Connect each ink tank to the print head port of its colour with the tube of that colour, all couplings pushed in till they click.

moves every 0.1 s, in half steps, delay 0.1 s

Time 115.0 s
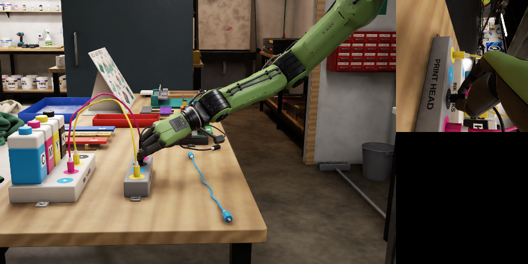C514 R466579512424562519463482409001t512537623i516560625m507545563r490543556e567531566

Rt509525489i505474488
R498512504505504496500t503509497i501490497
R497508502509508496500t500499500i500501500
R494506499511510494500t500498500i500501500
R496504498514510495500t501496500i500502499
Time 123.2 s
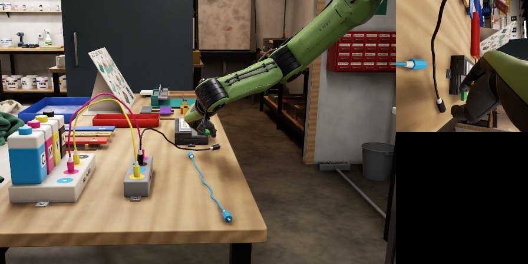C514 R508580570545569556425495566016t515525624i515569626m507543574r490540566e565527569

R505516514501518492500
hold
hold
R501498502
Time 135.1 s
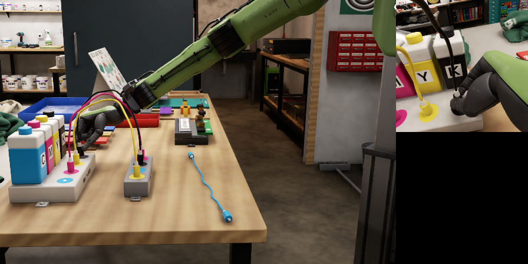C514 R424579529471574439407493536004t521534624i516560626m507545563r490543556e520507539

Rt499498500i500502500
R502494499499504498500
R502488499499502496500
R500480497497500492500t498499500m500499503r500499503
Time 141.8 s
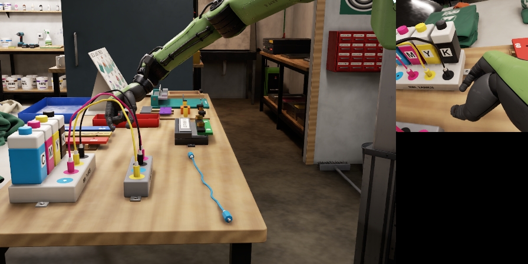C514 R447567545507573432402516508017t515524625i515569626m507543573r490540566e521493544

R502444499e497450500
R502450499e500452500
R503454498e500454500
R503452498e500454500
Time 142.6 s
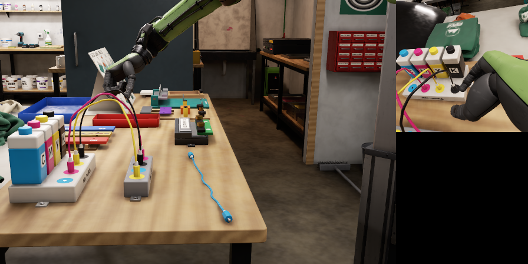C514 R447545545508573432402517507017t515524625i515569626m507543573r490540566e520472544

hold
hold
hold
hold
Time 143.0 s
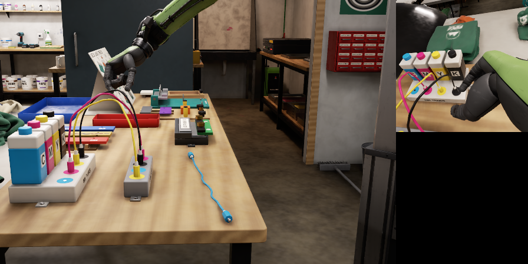C514 R447542545507573432402516508017t515524625i515569626m507543573r490540566e521468544

hold
R531510484492492496500
R563520468484482489500
R586530455479476486500
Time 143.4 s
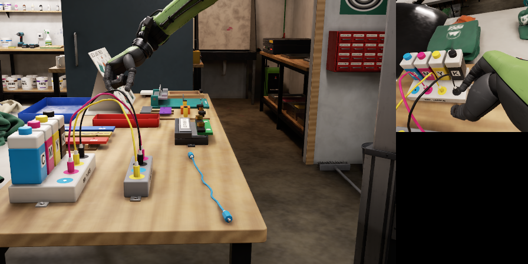C514 R449542544509572431402518506017t515525625i515569626m507543573r490540566e521468545

R595532447476474485500
R598536437478474487500
R596536428479474488500
R589540421484476492500
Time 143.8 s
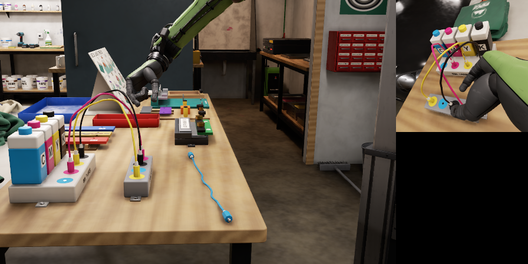C514 R468549533529559424405527485017t515525625i515569626m507543573r490540566e527471547

R580542413490480497500
R568544404495484504500
R560544400502486509500
R557546395505490514500
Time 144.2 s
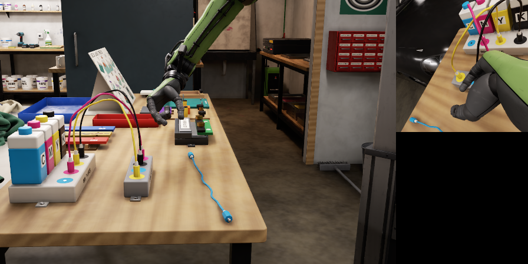C514 R486558515541551425409527468017t515525625i515569626m507543573r490540566e532473550

R555544394510494517500
R554544395513500520500
R555542394515504524500
R555540394516510525500
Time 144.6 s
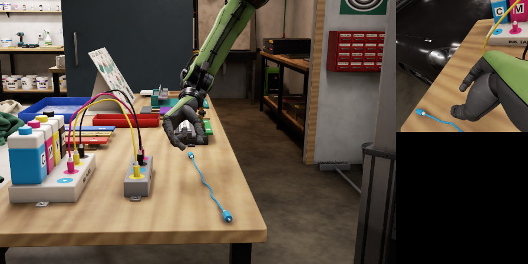C514 R498568494538560430408518466017t515525625i515569626m507543573r490540566e539476552

R555538397519514526500
R549536406521516522500
R545534416520516517500
R537532430518514511500
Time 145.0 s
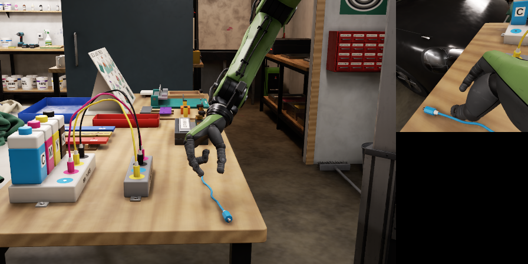C514 R508576473520574436403506475017t515525625i515569626m507543573r490540566e555490550

R529526446516510505500
R514516469508506501500
hold
R500500503
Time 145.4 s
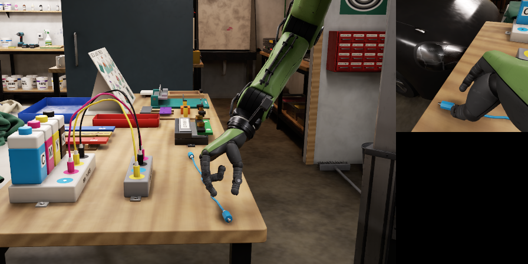C514 R514582461512581443401503484017t515525625i515569626m507543573r490540566e569502541

hold
hold
hold
R503512490498502501500t500502500i500498500
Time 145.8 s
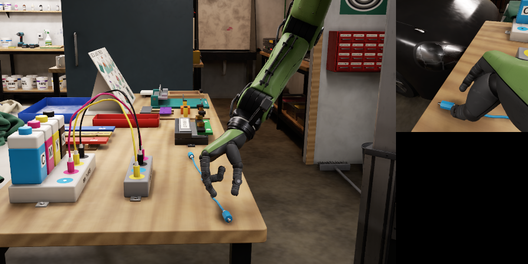C514 R514582461512581443401503484017t515525625i515569626m507543573r490540566e569502541

R506526481498502504500
R506534478498502504500
R504532479499500506500
R504530485499500506500
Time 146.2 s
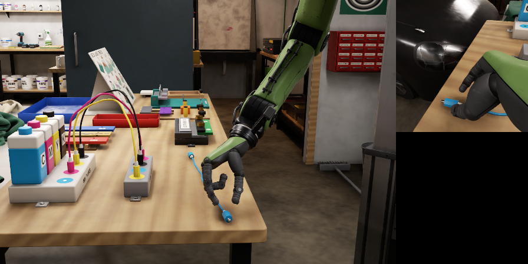C514 R515586458509581442401500485014t515526625i515567626m507543573r490540566e573507537

R503524490501498504500
R502514496
hold
R500500500500500500500
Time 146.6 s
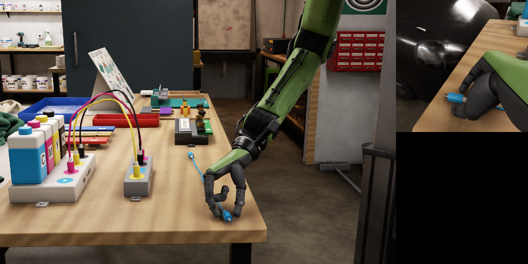C514 R515591456507581442401497484014t515526625i515567626m507543573r490540566e575510532

hold
R500502500t500505500i500495500
Rt500506500i500494500
R503504500i500494500
R500506500t499506500i501494500
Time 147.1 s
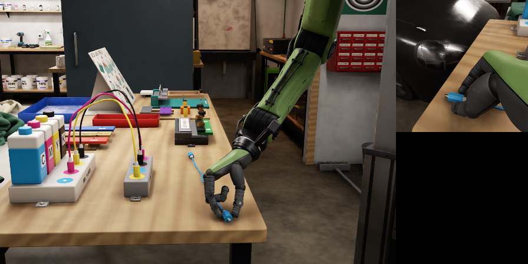C514 R515591456507581442401497484007t516531625i515563626m507543574r490540566e575510532

Rt499506500i501494500
Rt498502499i500498499
Rt499506498i501494498r500500499
Rt499510496i501490496m500500498r500500497
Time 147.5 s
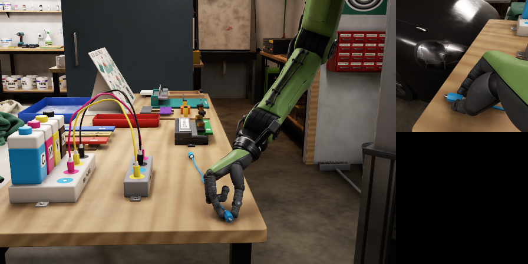C514 R515592456507581442401497484004t517532625i516560626m507543574r490540566e575510532

Rt499513496i502488496m500500497
R500498500500498503500t499515495i502487495m500500497r500500497
R498472501496490508500t500520493i503482493m500500497r500500497
R495442504494480515500t501518494i503484494m500500497
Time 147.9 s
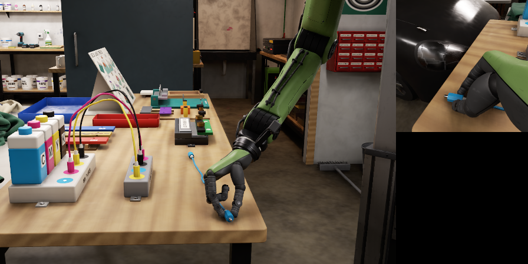C514 R516591456507581442402496483003t516533624i516558625m507543571r490540562e575510532

R490432513496468525500t501512497i502490497m500500497r500500497
R485440524501460532500t501510497i501492497m500500497
R479454528506456535500i501491497m500500497r500501497
R477466530509458536500i501491497m500500497
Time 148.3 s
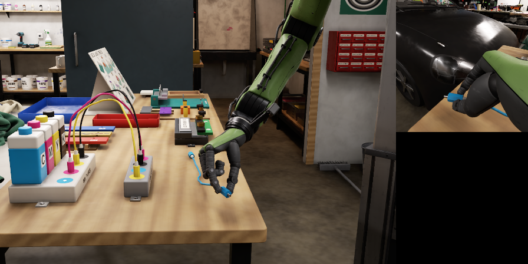C514 R513578459506582442411479460003t516533625i516559625m507544567r490541559e568502541

R476476531510458537500t501509497m500500497r500501498
R476480535510460537500t501510497m500501498r500501498
R475484536510460540500m500501498
R475486536511462542500r500501499
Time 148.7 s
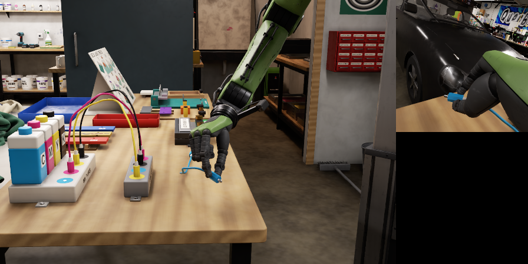C514 R507573467500586450435462434003t516533624i516559625m507544564r490542556e557493547

R475488536511462542500
R476488538511464542500
R476488538511464542500
R476488541511464542500
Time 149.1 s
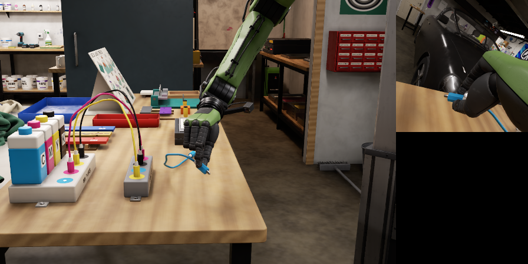C514 R502571475486588455470453417004t516533624i516559625m507545563r490543556e548487550

R476490541512466543500
R476490541511466544500
R476490541511468544500
R474490542512468546500
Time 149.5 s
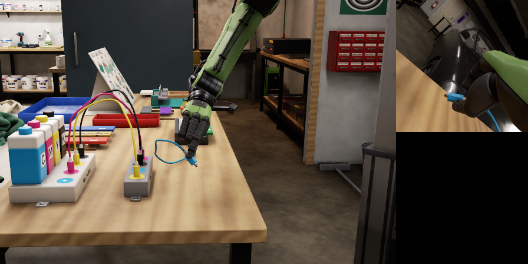C514 R496569483470585456507456411004t516533624i516559625m507545563r490543556e542481551

R472492543512470546500
R471492544513470548500
R470494543513472548500
R464496542514476549500t502510497
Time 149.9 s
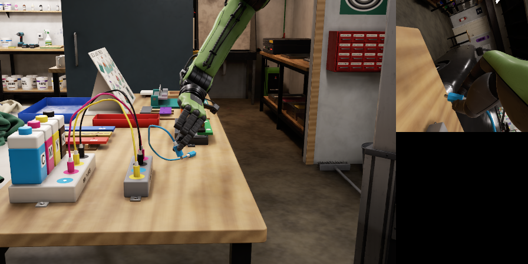C514 R489567492453575454539472413004t516533624i516559625m507545563r490543556e537477551

R454506542514486549500
R442516539516498548500
R438528521512516533500
R438538504506532515500t500511497
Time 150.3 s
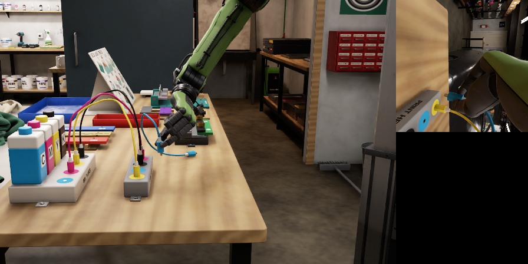C514 R478568501433560457551496414004t517533624i516559625m507545563r490543556e536478550

R445538493504536505500
R457530492501530502500t501513496i502488496
R474518495500518500500t500514495i502486495
Rt501512496i502488496
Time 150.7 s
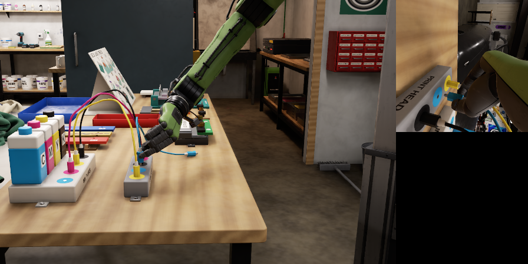C514 R467574501423558474531500405003t517534624i516559625m507545563r490543556e539487545

Rt500509497i501491497
hold
hold
R500506500501502502500
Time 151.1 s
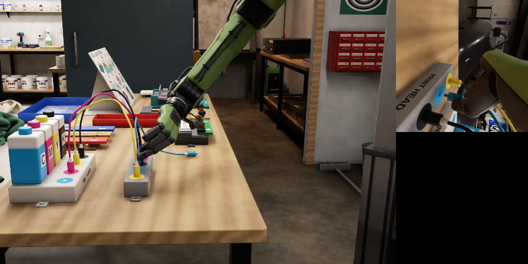C514 R466575501422558476530500405004t517533624i516559625m507545563r490543556e539489544

R500510500501504502500t500513496i502489496
R500512500501504502500i502488496
R502508499501504502500
R502506499500504500500
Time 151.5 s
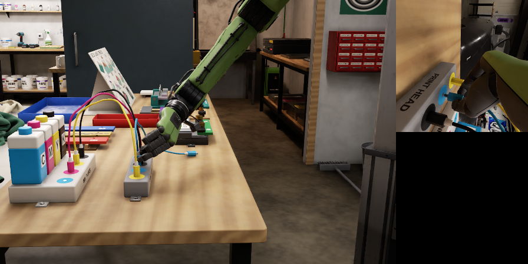C514 R466577501421557478527501404003t517533624i516559625m507545563r490543556e540490544

R500504500
R500506503494504499500
R500508503490506497500t502515495i502486495
R500510503488508497500t503517494i503483494
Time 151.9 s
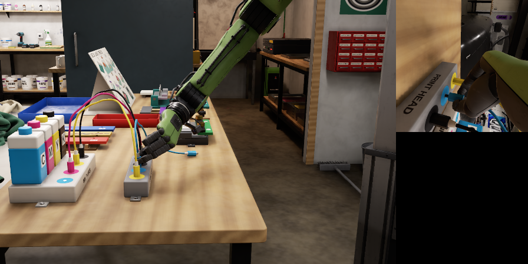C514 R466578501421557478525498403003t516534624i516559625m507545563r490543556e541492543

R501512504488506497500t504520493i504481493
R501510504493504498500t505522492i504478491
Rt507524491i504475489
Rt507525489i502472486
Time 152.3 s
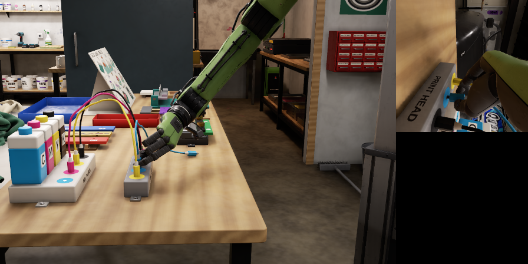C514 R466579501421557477522491403001t514536624i519559626m507545563r490543556e542495540

Rt508525489
Rt509526489i505473487
hold
R500504503499502498500t510529486i506469484
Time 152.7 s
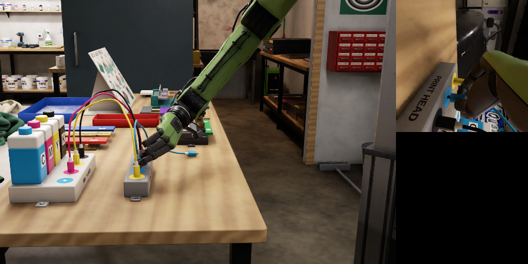C514 R466579501421557477522491403001t513536624i516559625m507545563r490543556e542495540

R502506506493504498500t510532484i506467482
R503510508489506496500t510533484i507466482
R503514508488506497500t511533484
R503514508489508496500
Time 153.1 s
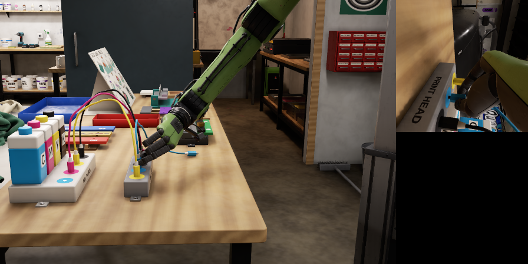C514 R467579501421556475520485403001t512536623i516559625m507545563r490543556e542497539

R500514507492506496500
R499512506t507532484i507466481
hold
hold
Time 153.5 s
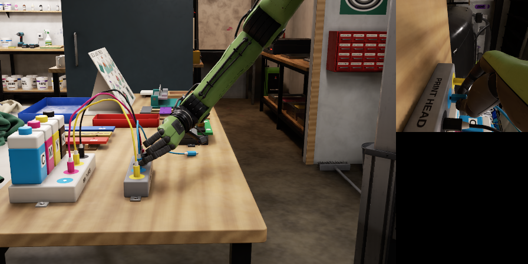C514 R467580502421556474518480404000t510537623i516560626m507545563r490543556e542500536

hold
hold
hold
hold
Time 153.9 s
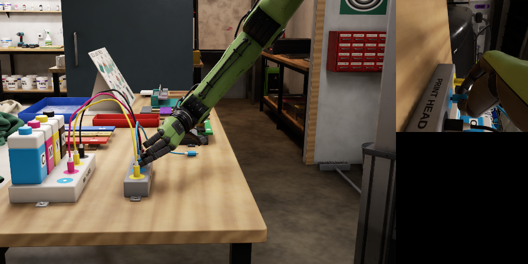C514 R467580501421556474518480404000t508538622i516559625m507545563r490543556e542500536

R496504505507500500500t509524490i505473487
R497500502513496500500t503508498i501490497
R497498502516496501500t500499500i500501500
R496498501517496502500t500498500i500502500
R497496500515496504500t499497500i500502500
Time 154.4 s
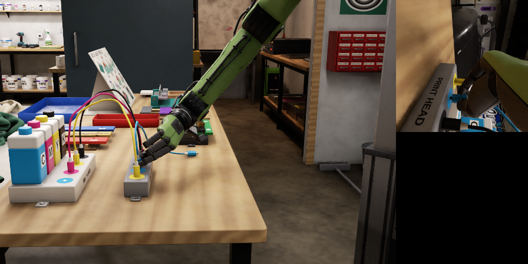C514 R467580502421557476520486403002t509536623i515561626m507545563r490543556e542497539

R500494497512496503500t500497500i500502500
R500488497512494503500
R500482497512490503500
R499476498508488501500i500500499
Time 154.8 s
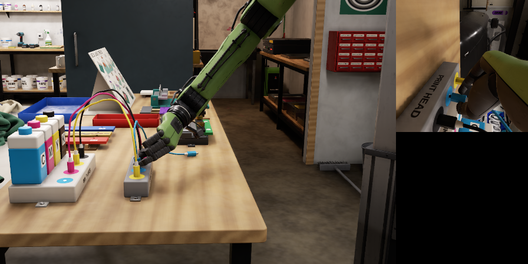C514 R466579502421557479523496403006t509533623i515564626m507545563r490543556e542494542

R500478500503490500500
R500486500500494500500t503498501m500499505r500498504
R500494500t504498501m500499506r500499505
Rt505498501m499499507r500499505
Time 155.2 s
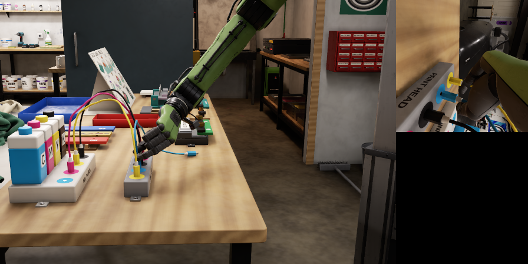C514 R466575501422558476530500405007t509532623i516564625m507544564r490542557e539489544

Rm499500503r500499506
Rt503503501i500498501m499500506r500499506
R499498498i500497500
R498498497t501504500i500495500
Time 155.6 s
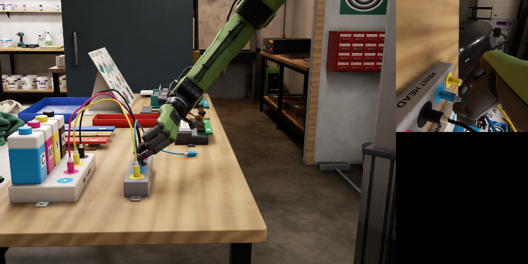C514 R466575501422558475530500405008t514531624i516564625m506543571r490540564e539489544

Rt500501499i500498499
R499498498t500505498i500494498m500500499r500500499
Rt500510497i501491497m500500497r500500497
Rt501511497i502490497
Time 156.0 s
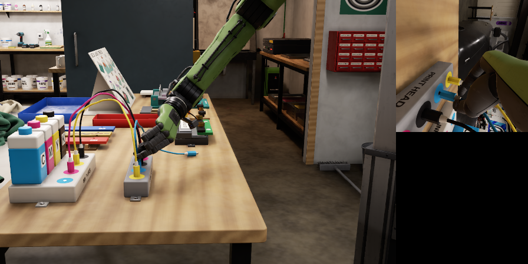C514 R466574501422558475530500405001t515535624i516559625m506543574r490540566e539489544

Ri501493498m500500497r500500497
Rm500500497r500500497
Rm500500497r500500497
Ri501493498m500500497r500500497
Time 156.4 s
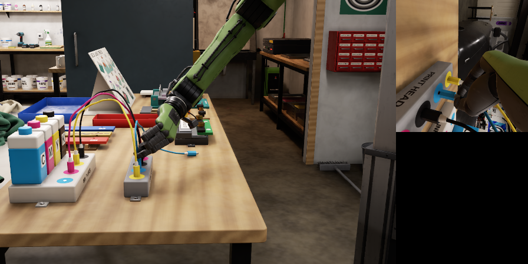C514 R466574501422558475530500405000t515538623i516556624m506543570r490541561e539489544

Rm500500497r500500497
R501504502
R503508500500502500500i501492497m500500497r500501498
R501508502500504500500
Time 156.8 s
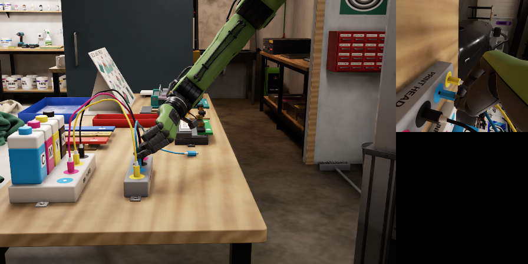C514 R466575501422557476530500405000t515538623i516556624m506544567r490541558e539489544

R501508504499504498500m500500497r500501498
R500510507496504498500
R500510507493506498500
R499512508493506498500t503508498m500501499r499502499
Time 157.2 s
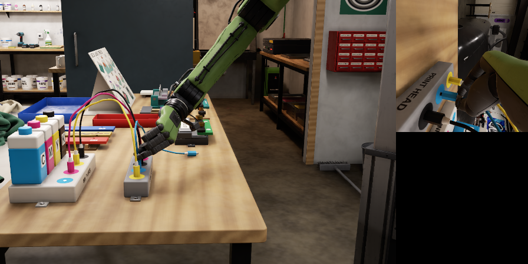C514 R466575501421557476528497404000t512539623i516557624m506544564r490542556e540490543

R499512508495506496500
R499512508498506497500t504505499i501494498r500501500
Rt504503500i501495499m500500501r500499502
Rm500500503r500499503
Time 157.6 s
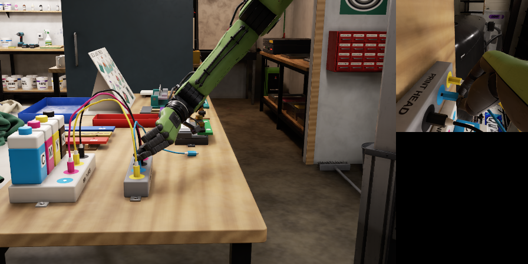C514 R466576501421557475525493403000t512540623i516559625m506545563r490543556e540493542

hold
hold
R503510510500502497500m500500502r500499502
R502512513499502498500m500499503
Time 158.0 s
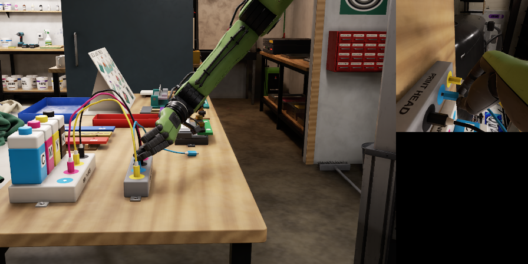C514 R466576501421557475525493403000t512541623i516560625m506545566r489542558e540493542

R504514515498504497500r500499502
R502514513498504497500t504501499m500500502
R502514513500504497500r500500502
Rm500500501
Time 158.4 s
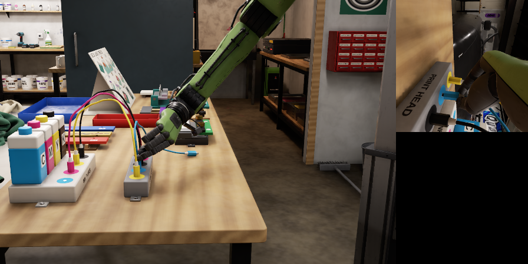C514 R466576502421556474524489404000t512541623i515561626m506544568r490541561e541494541

hold
hold
R498514514500504497500
R500516517498506497500
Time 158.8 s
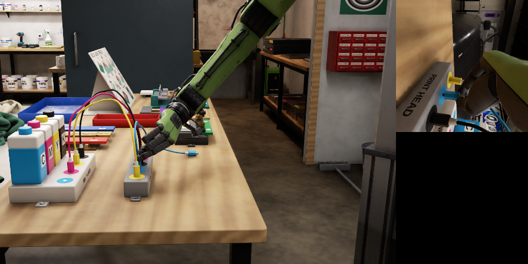C514 R466576502421556474524489404000t512541622i515561626m506544569r489541562e541494541

R500518517496508495500
R499520516496508495500
hold
R499518516
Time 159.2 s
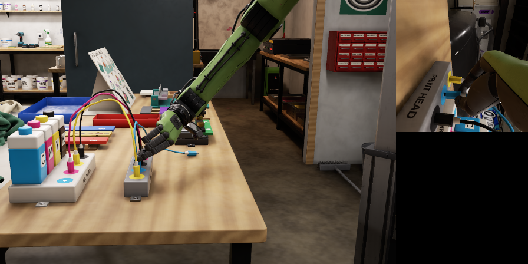C514 R466577502421555473521483404000t515541622i515566626m506544569r489541562e541497539

hold
R498516514505504496500
hold
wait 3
R498512511514500499500i502487497m500500501
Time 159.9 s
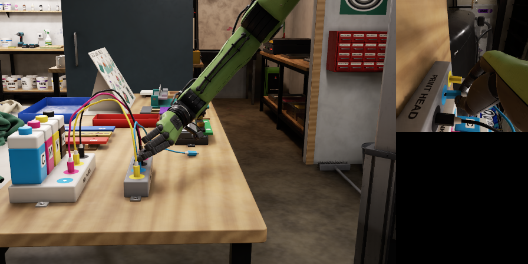C514 R466577503421556473521483404000t516542622i515566627m506544569r489541562e541497538

R498508507521496502500t500496501i502490497m500500502r501499501
R500504503525494504500t499491502i501495498m500499503r501499503
R501504502524494502500t499489502i500498499m500499503r500499504
R502502503517496502500m500500502
